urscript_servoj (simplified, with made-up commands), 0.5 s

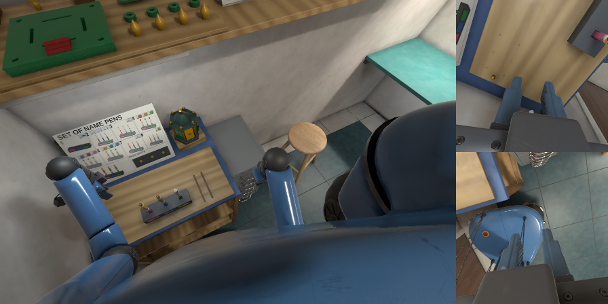R joints 9 -21 134 1 -108 -9, 312 -250 198, 10 0 -100, 0 -100 0, 28. L joints 17 12 98 0 -111 -84, 485 339 191, 0 0 -100, -92 -39 0, 28. Torso joints 768. Base. Camera 93 -24 927, 47 -18 -87, -35 -94 0
right: servoj([0.1619, -0.3628, 2.3391, 0.0173, -1.8790, -0.1536])
right: rq_move(180)
left: servoj([0.2976, 0.2172, 1.7180, 0.0038, -1.9373, -1.4633])
left: rq_move(180)
set_torso([0.768])
set_base([0.000, 0.000, 0.0000])

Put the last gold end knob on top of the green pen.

left: servoj([0.4206, 0.3432, 1.3098, 0.0004, -1.6510, -0.8321])
set_base([0.000, 0.000, 0.0003])
